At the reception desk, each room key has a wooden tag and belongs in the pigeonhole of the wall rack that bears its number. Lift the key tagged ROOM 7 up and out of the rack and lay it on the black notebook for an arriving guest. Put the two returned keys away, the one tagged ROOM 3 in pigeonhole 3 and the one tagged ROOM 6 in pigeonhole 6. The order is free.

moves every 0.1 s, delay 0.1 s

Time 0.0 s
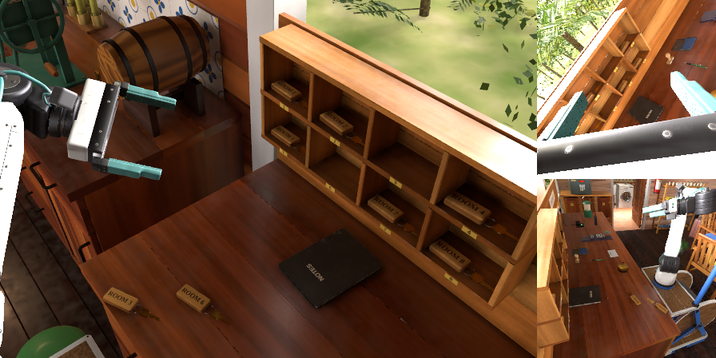C542 R460619400595532503490538408110

hold
R506507502500499502500
R516517506501497505494
R527527509502496507500
R533534511503496510485
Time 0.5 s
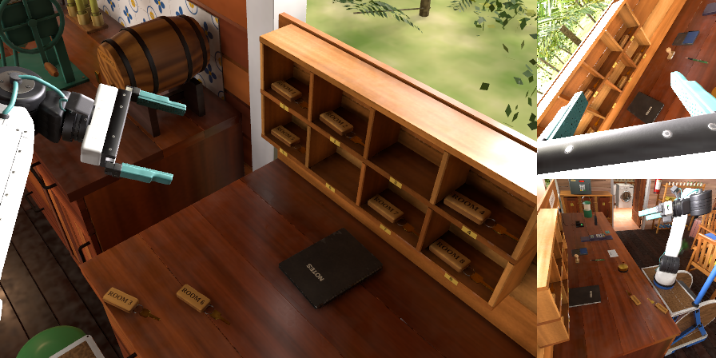C542 R465624402593537506491538408110

R536538512505496511500
R537538513506497511491
R538538513508497511500
R537538514509497511491
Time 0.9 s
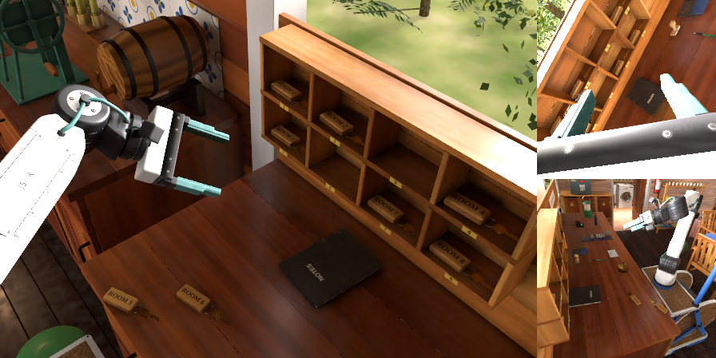C542 R481641407585550513488544411086

R537538513511498510500
R537538514512498509491
R538537514513498509500
R538537514514499508491
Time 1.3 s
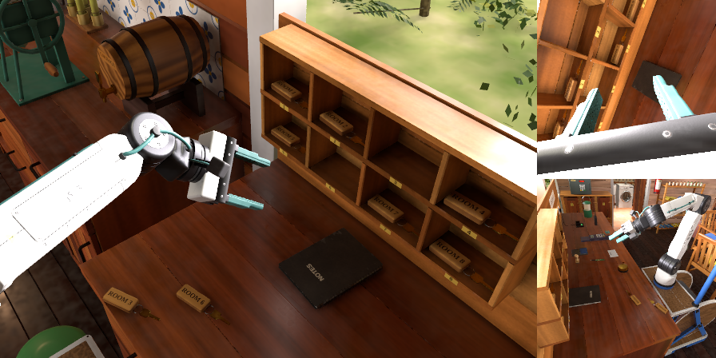C542 R498657413576559525484556419068

R538537514515499507500
R537536514515500507496
R538536514516501506500
R539535514517501505500
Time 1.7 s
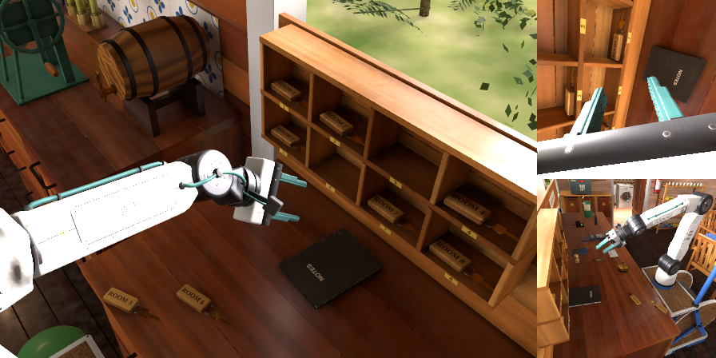C542 R515674420570560539477570433055

R539535514518501504500
R539535514518502503500
R539534514517503502500
R539533512516504501500
